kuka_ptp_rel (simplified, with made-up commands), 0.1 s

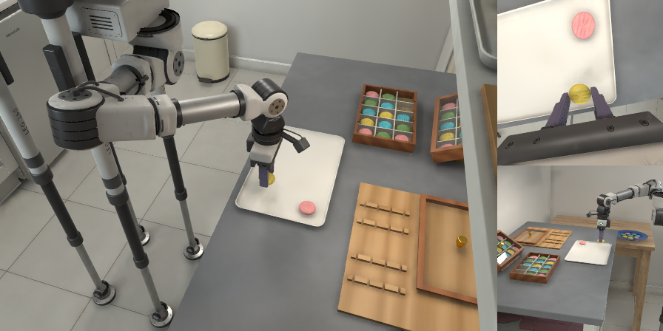R joints 89 104 -91 136 -81 80 46, 554 -115 59, 0 0 -100, 0 -100 0, 40. Torso joints 636. Base. Camera 738 -783 758, -24 68 -69, 95 31 -2

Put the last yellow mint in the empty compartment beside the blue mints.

PTP_REL {A1 -4.19, A2 0.31, A3 -0.13, A4 -1.52, A5 0.40, A6 -0.03, A7 2.62}
GRIP(37.1)
